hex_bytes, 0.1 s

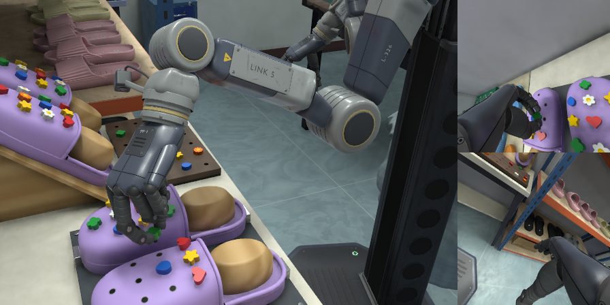R 201 511 1245, 0 100 0, -100 0 -9, 96, tips 15 -12 123, 21 106 124, 4 106 125, -13 107 122, -28 104 102. L -99 402 482, 19 98 -10, 60 -3 80, 12, tips 15 -32 124, 24 -59 126, 7 -60 125, -10 -43 55, -22 -42 51. Base. Camera 523, 0 51 86, 100 -1 0

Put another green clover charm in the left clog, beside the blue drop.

80080080080080080000080080080080080080080080080080080080080080080080280082B800800800FE8800800800800800800800800800800800800800800800800800800
